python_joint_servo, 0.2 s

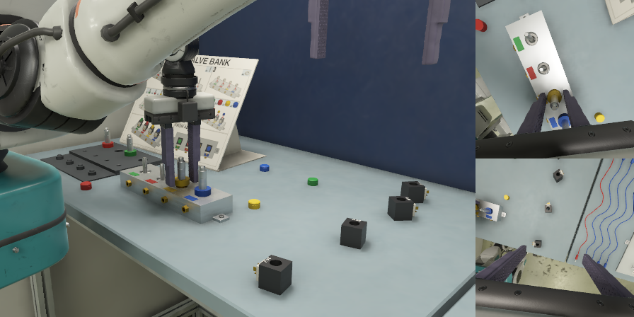R joints 163 63 -132 92 -61 115 -156, 360 -420 309, 0 0 -100, 0 -100 0, 128. L joints 112 5 -115 87 115 -70 141, 442 -18 42, 0 0 -100, 93 -37 0, 39. Torso joints 356. Base. Camera -188 -635 339, 77 58 -28, 60 -80 1
right.servo_j([2.840, 1.103, -2.300, 1.600, -1.058, 2.010, -2.728])
right.gripper.move(0.128)
left.servo_j([1.950, 0.079, -2.006, 1.512, 2.000, -1.226, 2.465])
left.gripper.move(0.039)
torso.move(0.356)
base.move(0.000, 0.000, 0.000)

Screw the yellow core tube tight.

left.servo_j([1.950, 0.080, -2.005, 1.513, 1.999, -1.226, 2.463])
left.gripper.move(0.000)
